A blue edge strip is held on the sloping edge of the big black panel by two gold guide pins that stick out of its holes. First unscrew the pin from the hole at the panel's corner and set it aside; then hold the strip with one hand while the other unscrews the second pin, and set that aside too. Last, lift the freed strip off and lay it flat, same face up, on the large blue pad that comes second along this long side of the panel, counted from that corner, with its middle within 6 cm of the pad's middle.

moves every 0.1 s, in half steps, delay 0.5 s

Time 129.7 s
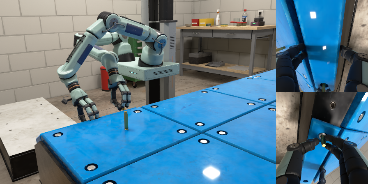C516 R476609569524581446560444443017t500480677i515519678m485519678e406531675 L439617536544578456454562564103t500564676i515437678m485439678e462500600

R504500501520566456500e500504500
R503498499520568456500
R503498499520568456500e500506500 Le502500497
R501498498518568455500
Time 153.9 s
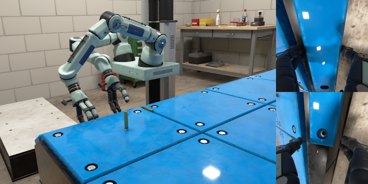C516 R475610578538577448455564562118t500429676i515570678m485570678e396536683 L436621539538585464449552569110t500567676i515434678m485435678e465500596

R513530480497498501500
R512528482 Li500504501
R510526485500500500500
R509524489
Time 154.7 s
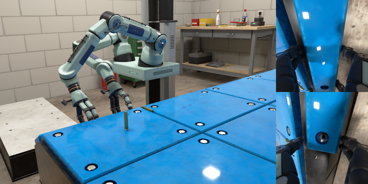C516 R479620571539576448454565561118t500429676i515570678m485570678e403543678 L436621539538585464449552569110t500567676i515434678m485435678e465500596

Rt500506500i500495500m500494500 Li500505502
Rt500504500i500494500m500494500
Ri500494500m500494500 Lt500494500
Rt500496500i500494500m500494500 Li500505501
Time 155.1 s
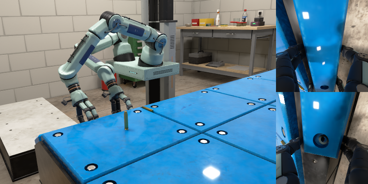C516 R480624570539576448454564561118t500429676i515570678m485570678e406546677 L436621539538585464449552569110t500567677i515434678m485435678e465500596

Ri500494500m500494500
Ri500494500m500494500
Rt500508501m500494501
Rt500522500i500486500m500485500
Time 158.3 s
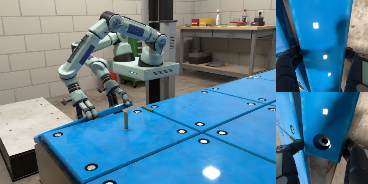C516 R477614573547575453456566561088t500440676i515551677m485551677e400545681 L436621539538585464449551569107t500564676i515435679m485435678e465500596

Lt500499500i500505500m500505500
Lt500499500
Lt500499500i500506500m500505500
Lm500505500
Li500506501m500505500
Li500507501m500505500
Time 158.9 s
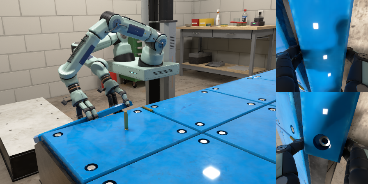C516 R477614573547575453456566561088t500440676i515551677m485551677e400545681 L436621539538586464449551569108t500567676i515436678m485437678e466500596

Lm500505500
Lm500505500
Lm500505500
Lm500505500
Lm500505500
Lm500501500
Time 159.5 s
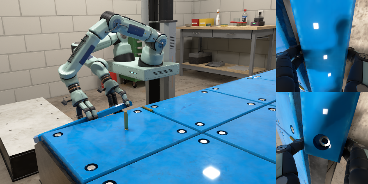C516 R477614573547575453456566561088t500440676i515551677m485551677e400545681 L436621538538586464449551569106t500570676i515438678m485446678e466500596

Lm500499500
hold
Lt500487501m500505500
Lt500474501i500515501m500515499
Lt500462498i500525499m500524496
Lt500460497i500528498m500527495
L507504493503498502500t500465497i500520499m500530494
Lm500532495
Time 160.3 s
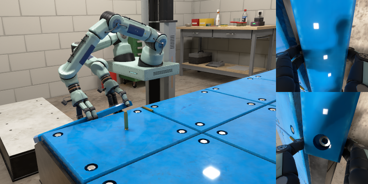C516 R477614573547575453456566561088t500440676i515551677m485551677e400545681 L436621539538585464449551569105t500571676i515438678m485449678e466500596

Lt500468498m500532494
hold
hold
Rt500516500i500489500m500489500
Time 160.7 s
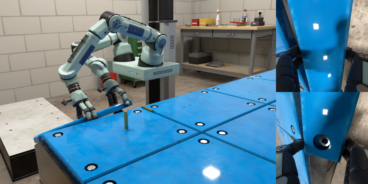C516 R477614573547575453456566561088t500440676i515551677m485551677e399544681 L436621539537585464449551569091t500561675i515447677m485449678e465500596

Rt500500499i500499500m500499500
Rt500499500i500500501m500500501
Ri500501500m500501500
Rt500501501 L505502496m500527496
Ri500501500m500501500
Rt500498500i500505500m500504500
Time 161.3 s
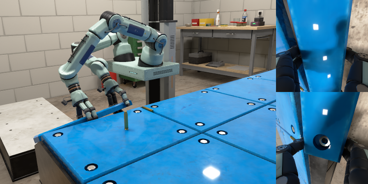C516 R476614574547575453456566561091t500438676i515552678m485551678e399545681 L436621539537585464449551569091t500562675i515447677m485449678e466500596

Rt500494500i500512500m500512500
Rt500489500i500516500m500517500
Rt500490500i500511500m500512500
Rt500496500m500505500
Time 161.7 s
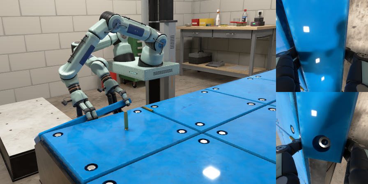C516 R476614574546576454455565562095t500436676i515553678m485553678e400544681 L436621538538585463449553568084t500558676i515450676m485454677e465500596

Rt500501500i500501500
Rt500503500
Rt500503500
R500498500t500499500i500503500m500502500
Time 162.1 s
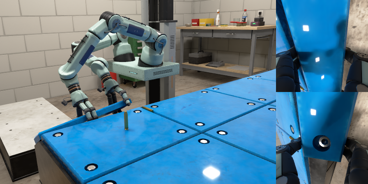C516 R476614574546576454455565562119t500427676i515568678m485568678e400544680 L436621538538585463449553568084t500558676i515450676m485454677e465500596

R496494502t500497500i500504500m500504500
R494490506i500504500
R491484511
R486478517
R480470523e474482521
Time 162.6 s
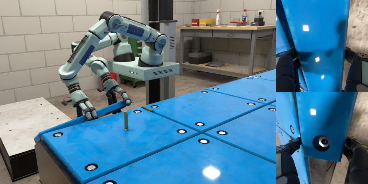C516 R476614574546576454455565562118t500429676i515569678m485569678e400543680 L436621538538585463449553568084t500558676i515450676m485454677e465500596

R473466530e467478528
R466464540e459478540
R460464553e454474546
R454466561e448476559
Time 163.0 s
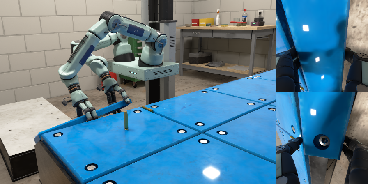C516 R475611575546576454455565562124t500426676i515573678m485572678e397541683 L436621538538585463449553568084t500558676i515450676m485454677e465500596

R449472572e445476567
R445472579e443474577 L504502498
R445476581e447484582
R449478576e454486580
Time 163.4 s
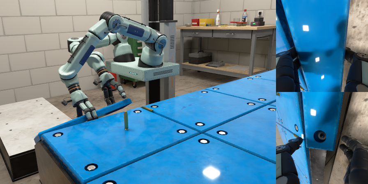C516 R468603583546576454455565562124t500426676i515573678m485572678e388535691 L436621538538585463449553568084t500558676i515450676m485454677e465500596

R455484566e465488570 Le512498489
R463486552e475490555
R474490538e484494542
R483492525e488494528
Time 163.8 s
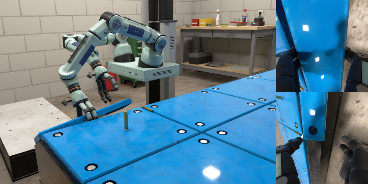C516 R457597598546576454456565562125t500426676i515573678m485573678e376530707 L436621538538585463449553568084t500558676i515450676m485454677e465500596

R490496515e493500517
hold
R502504501
hold
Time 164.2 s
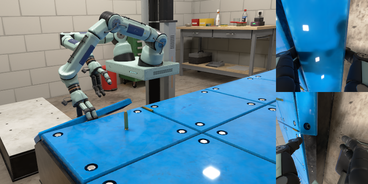C516 R447593612546576454456565562125t500426676i515573678m485573678e370528720 L436621538538585463449553568084t500558676i515450676m485454677e465500596

hold
L504500498
L503496499
L502490501
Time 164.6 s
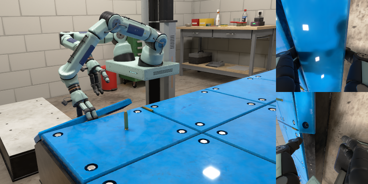C516 R446593614546576454455565562125t500426676i515573678m485573678e369528722 L436621538538585463449553568084t500558676i515450676m485454677e465500596

L501482503
L497470505
L496460507
L498452511504500505500
L505442511506500506500
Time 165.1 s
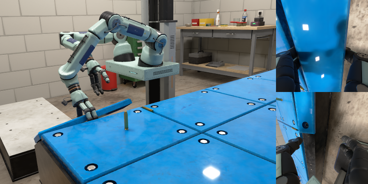C516 R446593614546576454455564562125t500426676i515573678m485573678e369528722 L436621538538585463449552568084t500558676i515451677m485454677e465500596

L515440510507500507500e543450490
L525442510509500508500
L538448508512500511500
L545448504513500513500
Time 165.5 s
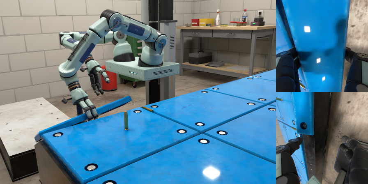C516 R446593614546576454455564562125t500426676i515573678m485573678e369528722 L436617540538586465449551569083t500558676i515451677m485454677e467495596

L555450504514500514500
L564452502514500514500
L574454501514500514500
L577458504514500514500
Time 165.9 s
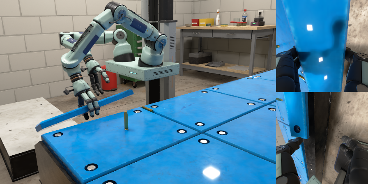C516 R446593614546576454455564562125t500426676i515573678m485573678e369528722 L440607542533589469447544572083t500558676i515451677m485454677e478484595

L584464504513500513500
L588470506511500512500
L596476507509500508500
L600478509507500507500
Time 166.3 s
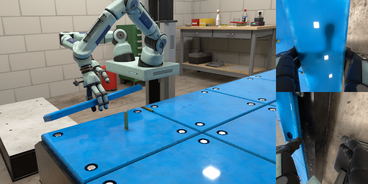C516 R446593614546576454455565562125t500426676i515573678m485573678e369528722 L453598542524595478443532576083t500558676i515451677m485454677e496472593

L603482511507500507500e579474512
L608484512507500504500
L610488511505500503500
L609488510505500503500
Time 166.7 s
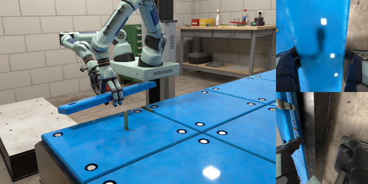C516 R446593614546576454455565562125t500426676i515573678m485573678e369528722 L471593543515598486441520578083t500558676i515451677m485454677e514463594

L609488510507500504500
L610488511506500506500
L610486511504500505500
L610486511505500503500
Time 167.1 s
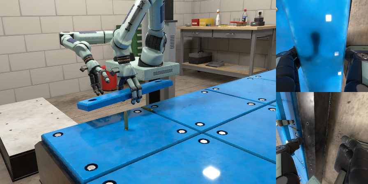C516 R446593614546576454455564562125t500426676i515573678m485573678e369528722 L494592546510599490441514579083t500558676i515451677m485454677e530457598

L609488510505500503500
L609488513505498503500
L608488512505498503500
L604490510503500502500e543502515
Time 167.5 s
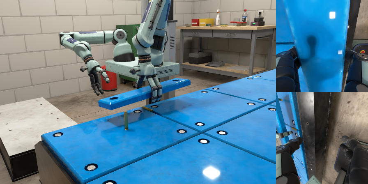C516 R446593614546576454455564562125t500426676i515573678m485573678e369528722 L518591548506600493441509580083t500558676i515451677m485453677e543453604

L598494508503500502500e541506511
L594498510503500502500
L587502510
L580506510502500501500
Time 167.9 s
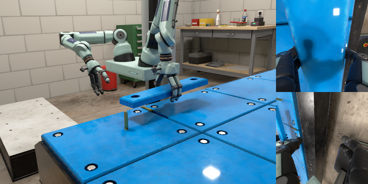C516 R446593614546576454455564562125t500426676i515573678m485573678e369528722 L541591551503600497440504580083t500558676i515451677m485453677e552452608

L569508508
L558512507500500500500
L544512506
L537512506
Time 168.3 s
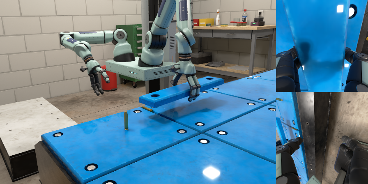C516 R446593614546576454455564562125t500426676i515573678m485573678e369528722 L562592553501600500440501580083t500558676i515451677m485453677e560454610

L527512503
L519510503
L511506502
L508502503
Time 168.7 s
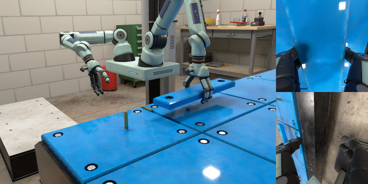C516 R446593614546576454455564562125t500426676i515573678m485573678e369528722 L576596555500600500440500580083t500558676i515451677m485453677e565457608

L503498502
L501498503
L499498502
L499498502
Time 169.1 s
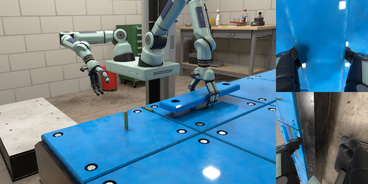C516 R446593614546576454455564562125t500426676i515573678m485573678e369528722 L582601556500600500440500580083t500558676i515451677m485453677e568460606

hold
Lt500472497i500514500m500526497
hold
hold
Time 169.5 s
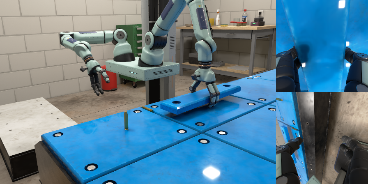C516 R446593614546576454455564562125t500426676i515573678m485573678e369528722 L582602556500600499440501580083t500558676i515451677m485453677e568460606

L499502502t500477498i500510500m500518499
L499512502t500485499i500507500m500513500
Lt500495500i500503500m500505500
Lt500501500i500500501m500501500
Lm500500501
hold
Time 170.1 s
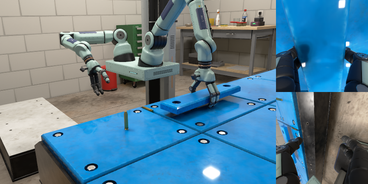C516 R446593614546576454455565562125t500426676i515573678m485573678e369528722 L582602556501600499440501580083t500558676i515451677m485453677e568460606

Li500500501m500501501
Lt500496501i500498501m500499501
Li500497501
Lt500495501
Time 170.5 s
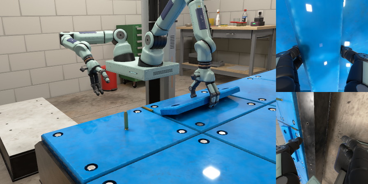C516 R446593614546576454455565562125t500426676i515573678m485573678e369528722 L582602556501600499440502580091t500564675i515450677m485451677e568460606

Lt500494501
Lt500493501
Lt500495501i500497501m500499501
Lt500494500i500497501m500499501
Li500497501m500499501
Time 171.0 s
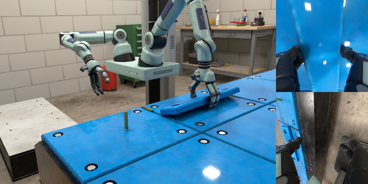C516 R446593614546576454455565562125t500426676i515573678m485573678e369528722 L582602556501600499440502580094t500565675i515448677m485449677e568460606

hold
Lm500502501
Li500501501m500503501
Lt500497501i500497501m500499501
Lt500499502i500495501m500495501
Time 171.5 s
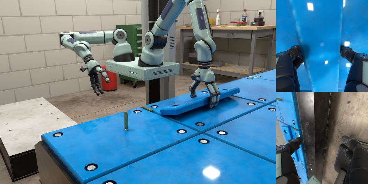C516 R446593614546576454455565562125t500426676i515573678m485573678e369528722 L582602556501600499440502580097t500564676i515444677m485446677e568460606

Lt500500502
Lt500499502m500500501
Lt500493502i500500501
Lt500488500i500505500m500506500
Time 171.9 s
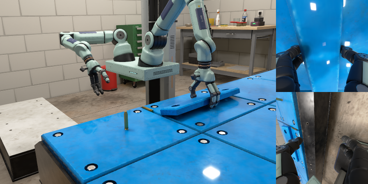C516 R446593614546576454455565562125t500426676i515573678m485573678e369528722 L582602556501600498440502580099t500564675i515442678m485444678e567460606

Lt500480499i500512500m500513500
Lt500470497i500522499m500522499
Lt500474498i500519500m500520500
Lt500492501i500506501m500506501
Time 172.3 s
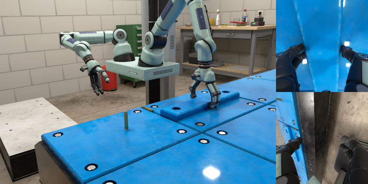C516 R446593614546576454455565562125t500426676i515573678m485573678e369528722 L582602556501600499440501580106t500565677i515437678m485438678e568460606

Lt500502500i500499500m500499500
Li500498500m500498500
Lt500502500i500498500
Li500498500m500498500
Lt500503501i500496501m500496501
Lt500507500i500492500m500492500
Lt500510500i500489500m500489500
Lt500509499i500490500m500490500
Lt500506499m500493500
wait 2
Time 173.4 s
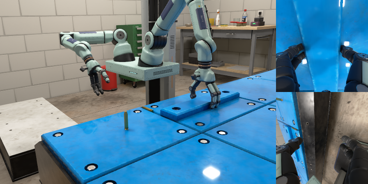C516 R446593614546576454455565562125t500426676i515573678m485573678e369528722 L582602556501600499440501580111t500568677i515433678m485434678e568460606

Lt500498500
R500500500 L498508503t500496501i500505500m500504500
Lt500489502i500506501m500506501
L498506503t500480503i500513503m500514503
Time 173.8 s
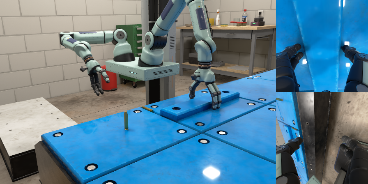C516 R446593614546576454455565562125t500426676i515573678m485573678e369528722 L582602556501600499440501580133t500578676i515422678m485423678e568461605

L498500503t500469502i500521503m500521503
L499494504t500468501i500522503m500523503
L499480504t500479499i500515501m500515501
L499462502t500487499i500509500m500510500
